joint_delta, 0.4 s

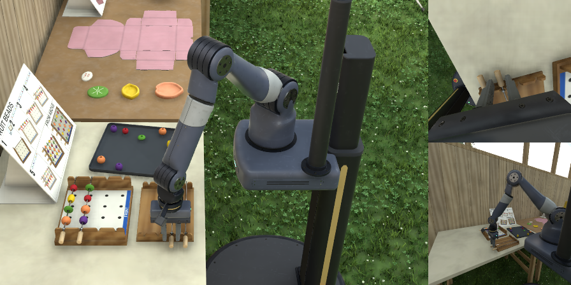R joints -45 57 92 0 31 -44, 371 310 44, 0 0 -100, 100 -1 0, 27. Torso joints 590. Base. Camera 316 1633 1376, -4 -80 -60, -100 3 2

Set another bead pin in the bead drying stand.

R500538490500472500500 B500500500
